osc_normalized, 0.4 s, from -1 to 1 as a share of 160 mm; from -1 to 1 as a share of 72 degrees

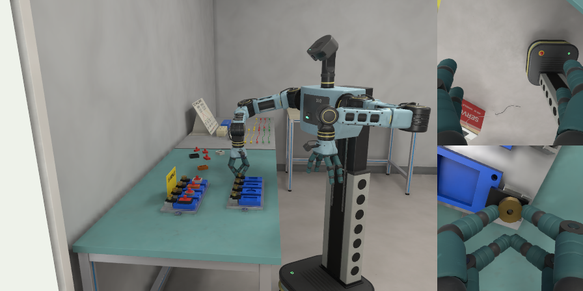R 470 -133 58, 0 0 -100, 99 -14 0, 20, tips 18 -18 131, 19 18 131, -19 5 127, -19 -5 126. L 373 399 199, 0 0 -100, 0 -100 0, 112, tips 19 66 131, 19 -66 131, -19 -66 131, -19 66 131. Base. Camera 1151 1348 621, -35 -90 -25, -93 37 -3

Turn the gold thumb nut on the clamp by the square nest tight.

[-0.058, 0.037, 0.001, -0.002, 0.000, -0.481, 0.94, 0.000, 0.000, 0.000, 0.000, 0.012, 0.006, 0.000, 0.000, 0.000, 0.000, 0.000, 0.000, 0.000, 0.000, 0.000, 0.000, 0.000, 0.000, -1.00, 0.000, 0.000, 0.000, 0.000, 0.000, 0.000, 0.000, 0.000, 0.000, 0.000, 0.000, 0.000, 0.000, 0.000, 0.000]
